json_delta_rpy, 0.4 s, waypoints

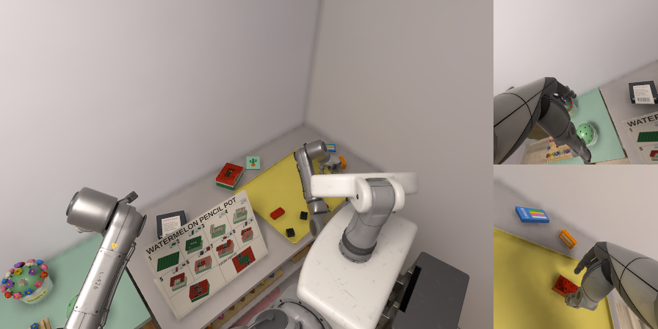R 370 -672 855, 0 0 -100, -46 -89 0, 28, tips 14 20 134, 16 81 136, 7 47 80, -11 43 71. L 606 296 1239, 0 0 -100, -100 0 0, 104, tips 9 10 133, 25 -112 135, 6 -113 135, -11 -113 131. Base. Camera 17 417 1913, 46 -57 -68, -79 -62 -1

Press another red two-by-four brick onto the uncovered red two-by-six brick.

{"right": {"position": {"x": 0.6, "y": 0.7, "z": -7.9}, "rotation": {"roll": 0.0, "pitch": 0.1, "yaw": 0.1}, "thumb": {"thumb_x": 0.2, "thumb_y": -0.1, "thumb_z": 0.0}, "index": {"index_x": 0.0, "index_y": -0.9, "index_z": -0.2}, "middle": {"middle_x": 0.0, "middle_y": 0.1, "middle_z": 0.2}, "ring": {"ring_x": 0.0, "ring_y": 0.0, "ring_z": 0.1}}, "left": {"position": {"x": 0.2, "y": 0.0, "z": -0.2}, "rotation": {"roll": -0.1, "pitch": 0.0, "yaw": 0.0}}, "base": {"forward": 0.1, "left": 0.0, "turn_left": 0.0}}
